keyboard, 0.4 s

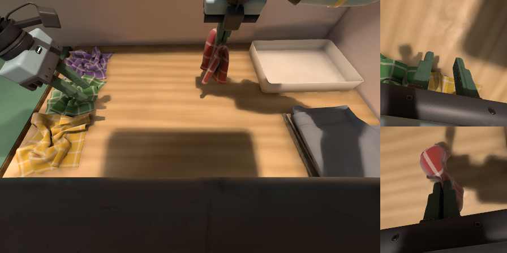R 83 227 386, -1 93 36, 100 1 1, 3. L -275 280 254, 29 96 5, 19 -1 -98, 32. Base. Head 0 62. Camera 1219, 0 88 47, 100 0 0

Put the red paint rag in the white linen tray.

R> d46 f12 w33 j9 x3
